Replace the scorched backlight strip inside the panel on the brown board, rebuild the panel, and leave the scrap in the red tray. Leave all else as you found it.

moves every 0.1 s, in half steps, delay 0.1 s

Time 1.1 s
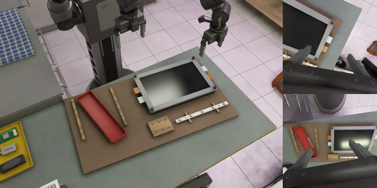C554 R489683454500600500583500556110e422605480 L584718474500600500583500556110e576640536

hold
R500496500 L500496500
R500486500e500486500 L500486500e500486500
R500472500e501472498 L499472502e500472500
R499460502e500460500 L499460502e500460500
R499452502e498456504 L499452502e498456499
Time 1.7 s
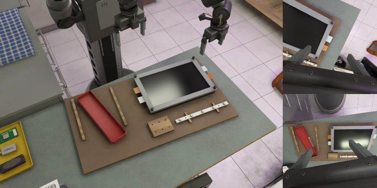C554 R489679454500600500582500557110e422602480 L584713474500600500583500556110e576637537

R500448500e500454504 L498448499e496452498
R500450500e499456502 L498450499e496454498
R498456499e499458502 L500454500e498456499
R500458500e500458500 L500458500e500458500
R500460500e500458500 L500460500e500460500
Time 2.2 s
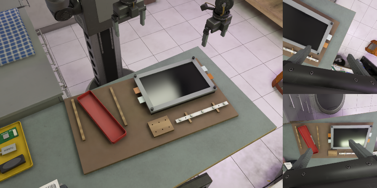C554 R489666454500600500582500557110e422590481 L584700475500600500583500556110e575625536

R500458500e500458500 L500458500e500460500
R499460502e500458500 L500458500e500460500
R499460502e501458498 L500460500e502460501
R500458500e501458498 L500460500e500458500
R500458500e500458500 L500460500e500458500
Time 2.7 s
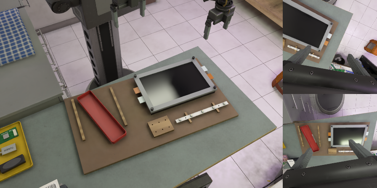C554 R489655454500600500583500557110e422579481 L584689474500600500583500556110e575614536

R500460500e500458500 L500458500e500458500
R500466500e500458496 L500464500e503462499
R500478500e501468492 L500476500e504472500
R500490500e500484496
hold
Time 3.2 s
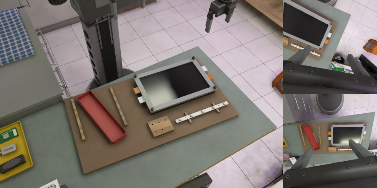C554 R489647454500600500583500557110e423568480 L584680474500600500583500556110e576604536

hold
hold
hold
B501500499
B506500489
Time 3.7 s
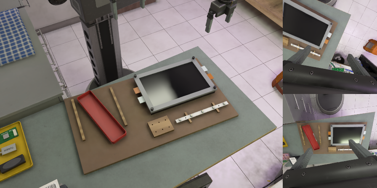C554 R489647454500600500583500557110e422568480 L584681474500600500583500556110e576603536

B514500472
R499502493 L499502493 B523499455
B528499446
B527499449
B522499459
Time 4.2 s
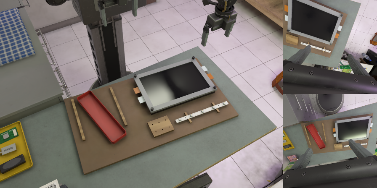C554 R480647440500600500589500545110e418568476 L577681448500600500589500545110e577603514

B512500476
hold
R503492517 L503494515
hold
hold
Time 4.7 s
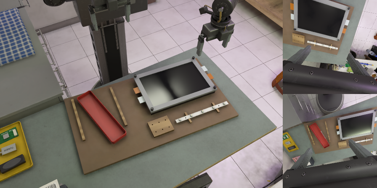C554 R475646436500600500592500539110e414568474 L572680438500600500592500539110e576603499

hold
hold
hold
R501498506
L501498504
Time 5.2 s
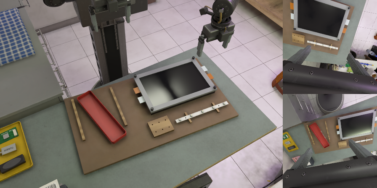C554 R475646435500600500592500539110e414568473 L572681437500600500592500539110e576604499

hold
R502514500500522500500 L501506496500504500500
R507534507500554500500e492520447 L502512498500510500500
R509548514500576500500e490536418 L507518504500516500500
R509552516500586500500e494542417 L510524502500520500500
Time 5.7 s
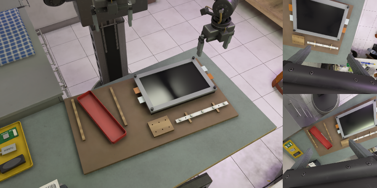C554 R476651437500600500599500514110e414570469 L573682437500600500594500535110e576604499

R511552514500588500500 L512528500500524500500
R513554517500588500460 L512530502500526500460
R511554516500586500460 L513532505500530500460
R511554518500588500460 L515538505500532500460
R511554516500588500460 L516540503500534500460
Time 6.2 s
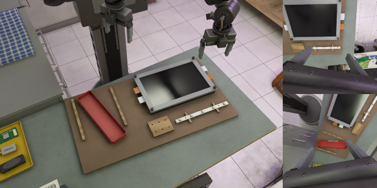C554 R479666441500600500578500438089e415579452 L576690438500600500599500511095e579607499

R511554514500588500460e521530467 L516540503500534500460e518526500
R511554514500588500463e520530469 L516542503500536500460e520528500
R513552517500588498500e522532470 L516542503500536500472e521530498
R513552517500588500500 L516540503500536500500e521534498
R511552516500588500500 L516540503500536500500
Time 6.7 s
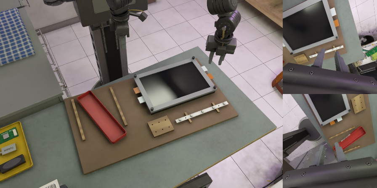C554 R482680445500600500508500400030e421588442 L580702438500600500597500478031e584614499

R511554516500588500500 L518542504500534500500
R511554516500586500500 L516542503498534500500e518530502
R509554516498588500500 L516540503498536500500e520534502
R511554516498588500500 L517540505500536500500e516532499
R513552517500588500500 L516540503500534500500e513532496
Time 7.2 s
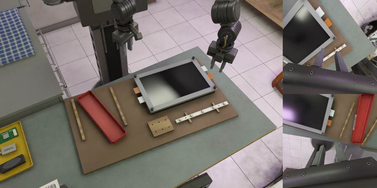C554 R485695449500600500432500427030e429599435 L585713439500600500584500446031e588623498

R511552516500588498500 L516542503500534500500e513532498
R509554516500588498500 L516542503500536500500e512530500
R509554516500588500500 L516540503500536500500e512532500
R511552516500588500500 L514542503500536500500e510532500
R513552517500588500500 L511542504500536500500e509532498
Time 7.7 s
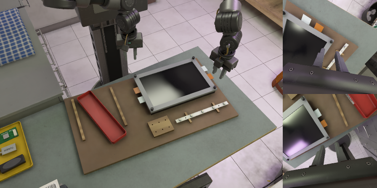C554 R488710453500600500400500499030e437610431 L589724440500600500562500422031e592631498

R513554517500588500500 L509540504500534500500e509534498
R511554516500588500500 L508538502498532500500e508530500
R509554514500588500500 L504538501498524500500
R507554514500588500500 L502532500500514500500
R508558512500576500500e529554498 L500528500
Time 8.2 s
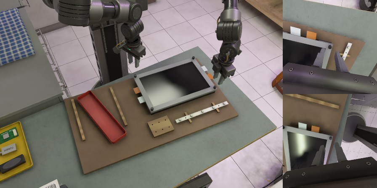C554 R491724458500600500431500573030e446624428 L591735441500600500539500408031e594639497

R506566509500558500500e529554500 L500524500
R505564507500536500500 L500520500e504520501
R501554504 L500516500e507526504
R500534500 L500510500
R498514500
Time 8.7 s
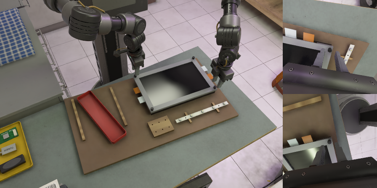C554 R493740459499600500463500593030e452639427 L591741441499600500538501407031e594645496

hold
hold
hold
hold
R498516498 L498514500
R496530497 L495528497498500498500
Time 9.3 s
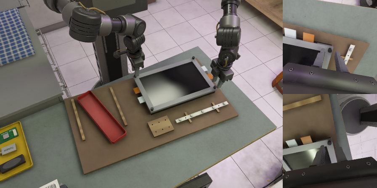C554 R493741459500600500462500593030e452639427 L591741441499600500538500407031e594646496

R496534497 L496534497
R498528498 L498528498
R500516500498500500500 L500516500
hold
hold
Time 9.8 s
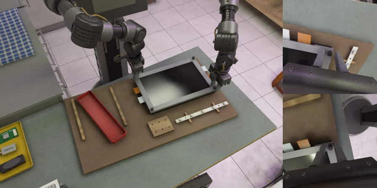C554 R492748459500600500462500593030e453645426 L591748440500600500538500407031e593650495

hold
R500500500500500500470 L500500500500500500469
R500500500
hold
hold
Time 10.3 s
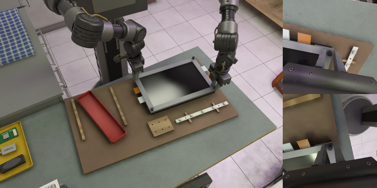C554 R492748459500600500462500593013e453645427 L591748440500600500538500407013e594650495

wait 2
L500496500
L500490500
L500486500
hold
R500496500
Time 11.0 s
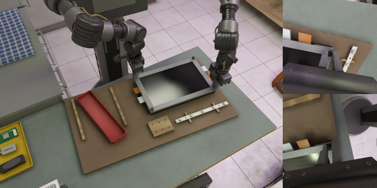C554 R492748459500600499462500593012e453645427 L591746440501600499538499407012e594649495

R500490500
R500488500
R500492500
hold
hold
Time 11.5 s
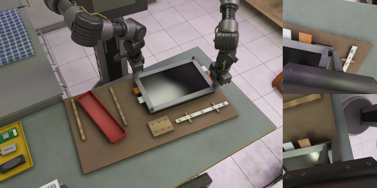C554 R492746459500600499462500593012e453644427 L591746440500600500538499407012e594649495

hold
R500504500 L500504500
R500508502500500498518 L500508500500500500518
hold
hold
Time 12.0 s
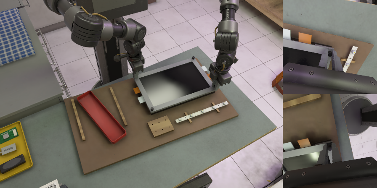C554 R492747459500600500462501593018e453645426 L591747440500600500538500407012e594650495

hold
R498496500 L500494502
R501478496 L497476505
R505460487 L493460513
R517464456 L483464544
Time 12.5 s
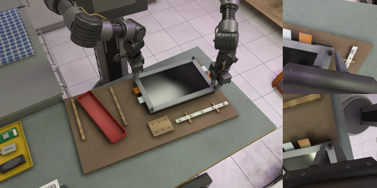C554 R492746459500600500462500593030e452643426 L591746440500600500538499407030e594649496

R529480428e485480495 L469478573
R536492409e492488498 L463492593e542484563
R540496402 L462498597e539490563
R540500400 L460502600e533494560
R538500401 L458500600
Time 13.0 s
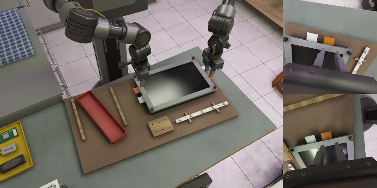C554 R500740440500600500462500593030e449639425 L583740459501600499538499407030e603643510

R538500402 L457500602
R539502406 L460502598
R537512416 L466512589
R531522427 L471524574
R519534457 L481534543
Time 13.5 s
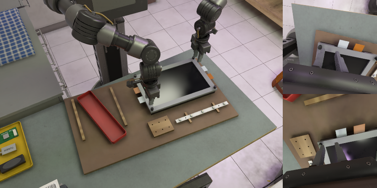C554 R511742412500600500462500593030e458646430 L572742487501600499538499407030e611646525

R507540485 L493538517e501520496
R500528498 L498526502
hold
hold
L500498502
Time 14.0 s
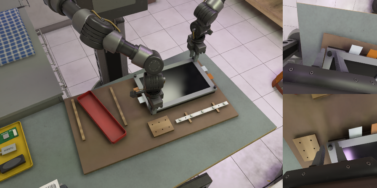C554 R513748408500600500462500593030e460651431 L570748491500600500538500407030e611649524

hold
R500500500500500500470 L500500500500500500470
hold
hold
hold
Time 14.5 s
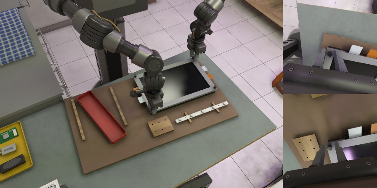C554 R513748408501600500462501593030e460651431 L570748491500600500538500407014e611649525

hold
hold
hold
hold
L500498500
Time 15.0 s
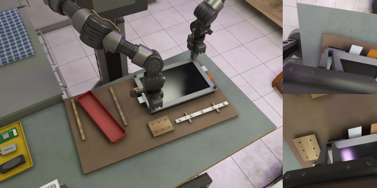C554 R513748409500600500462501593012e460651431 L570748491500600500538499407012e611649525

L500492500
L500488500
L500490500
hold
R498494500
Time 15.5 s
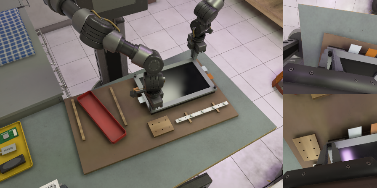C554 R513748409501600500462501593012e460651431 L570746491500600500538499407012e611648525

R498488500
hold
L498498502
R500500500
hold
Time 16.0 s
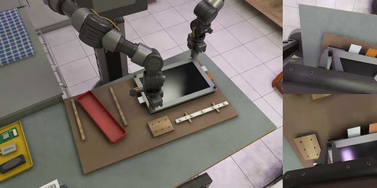C554 R512746408501600500462501593012e459650430 L570746491500600500538499407012e611648525

hold
R500504502 L500504500
R500508502500500500518 L500508500500500500518
hold
hold
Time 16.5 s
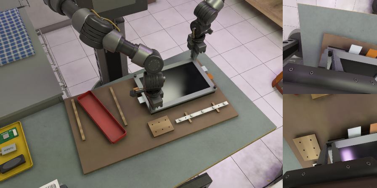C554 R513747409500600500462500593015e460650431 L570747491500600500538500407016e611649525

hold
R498496500 L498496500
R495476503 L500476498
R490460510500500500522 L508460489500500500522
R471464535 L527464467
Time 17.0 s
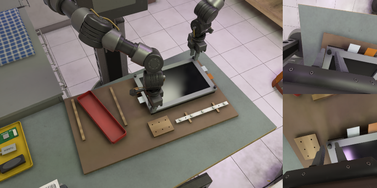C554 R512744409500600500462501593037e459649430 L571744490500600500538499407037e611647525

R451480560 L546480442
R444496566 L554498431
R449510559 L551512437e491500476
R468528540 L534526460
R486536520 L515532485
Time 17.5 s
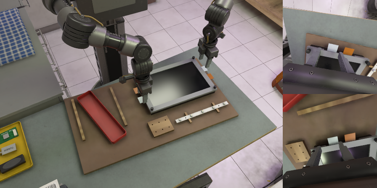C554 R500742423501600499462501593052e447642423 L583742475500600500538500407052e610645523

R496524507 L502524498
hold
hold
hold
hold
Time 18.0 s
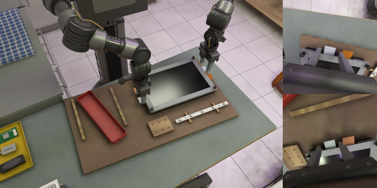C554 R499746425500600500462501593052e446646422 L583746475500600500538500407052e609647521

R500512500 L502514500
R500526500 L502526502
R500530500 L500528502
R498524500 L500524500
R498512500 L500514500
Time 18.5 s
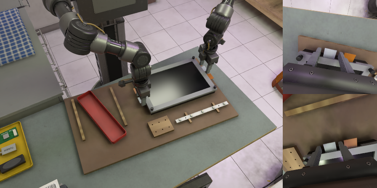C554 R499752425500600500462500593052e447650422 L584752475500600500538500407052e609651520

hold
hold
R500500502500500502460 L500500500500500500460
R500500500500500502460 L500500500500500500460
R500500500500502500460 L500500500500500500460
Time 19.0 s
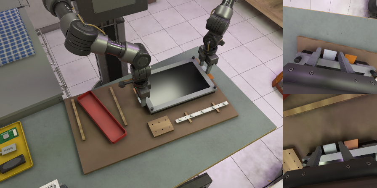C554 R499752425500600500462500593041e447650423 L584752475500600500538500407049e609651520

R498500500500502500460 L500498500500500500460
L498498502502500500464
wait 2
L500498500
hold
R498498500 L498496500
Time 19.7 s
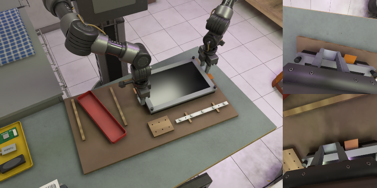C554 R499752425500600500463500593035e447650422 L584752475500600500538500407035e609651520

R498494500 L498492500
R500484498500500500500 L498482500
R500474500 L500474500500500500500
R500464500 L500466502
R500464502 L500464502
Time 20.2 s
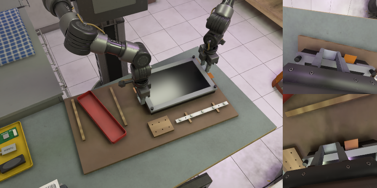C554 R499750424500600500463500593035e446649422 L584750475500600500538500407035e609649520

R500476500 L500474502
hold
R498498500
hold
hold
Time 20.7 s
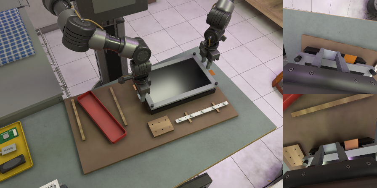C554 R499745424500600500463500593035e446645422 L584745475500600500538500407035e609647521

hold
R487498495 L487496495
R472498488 L472498488
R455498481 L455498481e483494464
R442498476 L442496476e480494457
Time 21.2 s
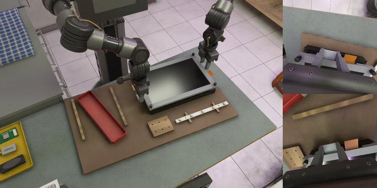C554 R496745423500600500463500593035e441645420 L580745473500600500538500407035e607647517

R428498471 L428494471e472498446
R417498467 L417496467e464500436
R409498464 L409498464500502502500e455500430
R404498461 L406498461e445500426
R404496461 L404496461e441502427
